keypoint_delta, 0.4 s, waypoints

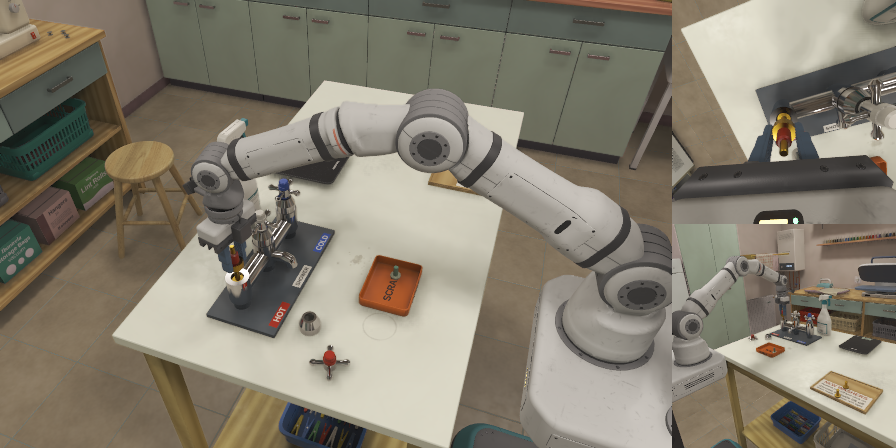R -212 758 755, -1 100 0, 54 0 84, 30. Base. Camera 900, -1 66 75, 100 1 0

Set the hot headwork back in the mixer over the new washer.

R500509500504501506495501492 B500500500
